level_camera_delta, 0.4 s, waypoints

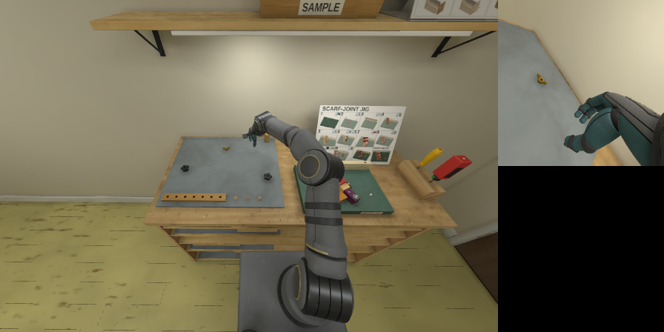R 22 556 652, 0 100 0, -24 0 97, 32, tips 13 17 105, 20 61 105, 5 61 105. Base. Head 0 49. Camera 1544, 0 75 66, 100 0 0

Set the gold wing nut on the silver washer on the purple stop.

R498500500502499499501t500500500i500500500m500500500 B545595500
